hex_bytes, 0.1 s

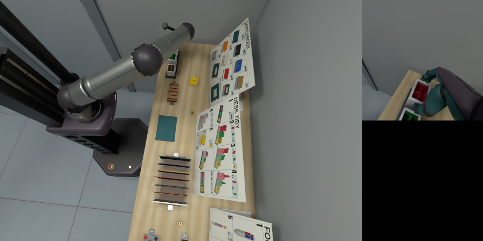R -30 774 797, -31 95 4, 13 0 99, 54, tips 15 10 124, 23 79 125, 6 80 125, -10 42 56, -22 42 51. Base. Camera 881, 1 93 36, 100 -1 0

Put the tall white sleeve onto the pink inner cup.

7FD80180D80080080094D7F379780F80083280D80082580D800800800800800800800800800
